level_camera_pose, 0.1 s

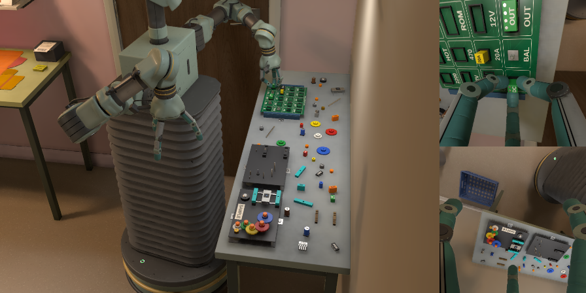R -176 843 1203, 0 100 0, 38 0 93, 142, tips 0 -82 147, 71 41 147, -71 41 147. L 190 1122 1998, 15 99 -2, -95 14 -28, 13, tips 0 15 146, 13 -7 146, -12 -7 146. Base. Camera 1164, -3 59 81, 100 4 0
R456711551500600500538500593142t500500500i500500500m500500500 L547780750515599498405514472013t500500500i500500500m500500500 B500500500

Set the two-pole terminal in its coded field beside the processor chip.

L547781749516599498405514472000t500494497i493505496m505503498
